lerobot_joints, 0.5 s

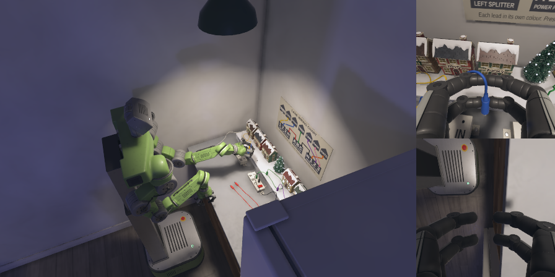R joints -11 -66 77 99 56 -144 68, 292 -158 48, 0 0 -100, 100 0 0, 20, tips 19 -18 131, 18 18 131, -18 19 131, -18 -19 131. L joints -26 3 44 68 129 72 -78, 706 22 177, 88 8 -47, 9 -100 0, 0, tips 18 5 129, 18 -4 130, -18 -11 128, -18 11 129. Torso joints 686. Base. Camera 77 -1041 1532, 21 67 -71, 93 -36 -7
{"right_j1.pos": -11.1, "right_j2.pos": -65.6, "right_j3.pos": 77.3, "right_j4.pos": 99.2, "right_j5.pos": 56.5, "right_j6.pos": -143.7, "right_j7.pos": 67.9, "right_grip.pos": 16, "right_thumb_x.pos": 18.8, "right_thumb_y.pos": -18.2, "right_thumb_z.pos": 130.8, "right_index_x.pos": 18.4, "right_index_y.pos": 18.2, "right_index_z.pos": 130.8, "right_middle_x.pos": -18.4, "right_middle_y.pos": 18.6, "right_middle_z.pos": 130.9, "right_ring_x.pos": -18.4, "right_ring_y.pos": -18.9, "right_ring_z.pos": 130.6, "left_j1.pos": -25.8, "left_j2.pos": 3.4, "left_j3.pos": 43.8, "left_j4.pos": 68.3, "left_j5.pos": 128.6, "left_j6.pos": 71.8, "left_j7.pos": -77.6, "left_grip.pos": 0, "left_thumb_x.pos": 17.7, "left_thumb_y.pos": 5.0, "left_thumb_z.pos": 129.4, "left_index_x.pos": 18.4, "left_index_y.pos": -4.1, "left_index_z.pos": 129.6, "left_middle_x.pos": -18.4, "left_middle_y.pos": -10.7, "left_middle_z.pos": 128.5, "left_ring_x.pos": -18.4, "left_ring_y.pos": 11.1, "left_ring_z.pos": 128.7, "t1.pos": 685.9, "forward.pos": 0.0, "left.pos": 0.0, "turn_left.pos": 0.0}

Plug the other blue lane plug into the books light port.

{"right_j1.pos": -11.0, "right_j2.pos": -65.7, "right_j3.pos": 77.3, "right_j4.pos": 99.3, "right_j5.pos": 56.5, "right_j6.pos": -143.6, "right_j7.pos": 67.9, "right_grip.pos": 16, "right_thumb_x.pos": 18.8, "right_thumb_y.pos": -18.2, "right_thumb_z.pos": 130.8, "right_index_x.pos": 18.4, "right_index_y.pos": 18.1, "right_index_z.pos": 130.9, "right_middle_x.pos": -18.4, "right_middle_y.pos": 19.2, "right_middle_z.pos": 131.0, "right_ring_x.pos": -18.4, "right_ring_y.pos": -18.7, "right_ring_z.pos": 130.5, "left_j1.pos": -22.2, "left_j2.pos": 13.5, "left_j3.pos": 15.2, "left_j4.pos": 66.6, "left_j5.pos": 107.5, "left_j6.pos": 22.1, "left_j7.pos": -28.8, "left_grip.pos": 0, "left_thumb_x.pos": 18.3, "left_thumb_y.pos": -12.0, "left_thumb_z.pos": 115.3, "left_index_x.pos": 18.4, "left_index_y.pos": 22.3, "left_index_z.pos": 106.6, "left_middle_x.pos": -18.4, "left_middle_y.pos": 15.5, "left_middle_z.pos": 108.8, "left_ring_x.pos": -18.4, "left_ring_y.pos": -15.4, "left_ring_z.pos": 108.8, "t1.pos": 685.9, "forward.pos": 0.0, "left.pos": 0.0, "turn_left.pos": 0.0}
